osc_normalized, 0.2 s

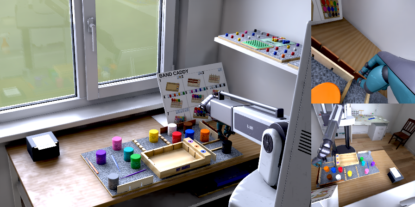R 606 -461 40, 0 0 -100, -27 -96 0, 0, tips 15 40 122, 23 55 121, 6 55 123, -8 31 78, -18 32 70. Base. Camera -386 1012 1000, 64 -65 -41, -70 -71 3

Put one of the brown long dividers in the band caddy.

[0.000, 0.000, 0.000, 0.000, 0.000, 0.000, 1.00, 0.026, 0.110, -0.106, -0.016, -0.070, -0.038, -0.007, -0.064, -0.049, 0.000, 0.000, -0.006, 0.006, 0.000, -0.012, 0.000, 0.000, 0.000]
